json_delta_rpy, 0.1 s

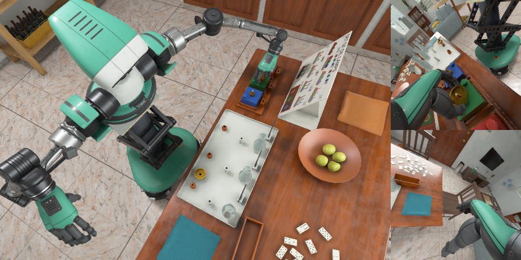R 397 -417 435, -1 -1 -100, 94 -34 0, 96, tips 15 -12 123, 21 106 124, 4 106 125, -13 107 122, -28 104 102. L 430 549 93, -1 0 -100, -2 100 0, 48, tips 16 -14 124, 24 -76 125, 6 -77 125, -10 -43 56, -22 -42 51. Base. Camera 755 -260 1092, -36 31 -88, 78 62 -10

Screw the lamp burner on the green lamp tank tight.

{"left": {"position": {"x": 0.0, "y": 0.0, "z": 2.0}, "rotation": {"roll": 0.2, "pitch": -0.4, "yaw": 3.7}, "grip": 0.36, "thumb": {"thumb_x": 0.7, "thumb_y": 6.1, "thumb_z": 0.0}, "index": {"index_x": -0.1, "index_y": -3.0, "index_z": -0.1}, "middle": {"middle_x": 0.0, "middle_y": -3.0, "middle_z": 0.0}}}
